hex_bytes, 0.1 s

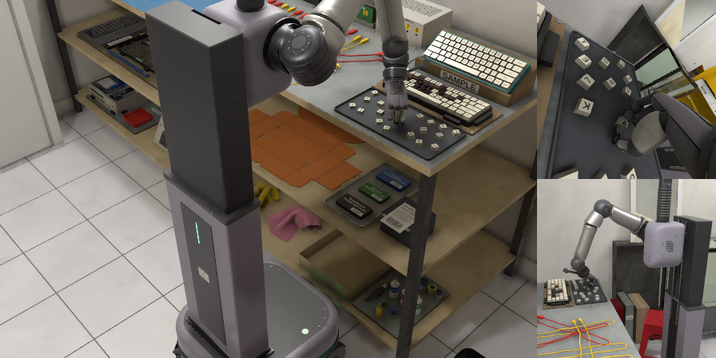R 306 970 1433, 0 100 0, -5 0 -100, 5, tips 15 26 90, 15 50 91, 5 37 58, -9 34 52. Base. Camera 976, -3 62 78, 100 4 0

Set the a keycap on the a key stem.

800800800800800800FFF800800800800800800800800800800800800800800800
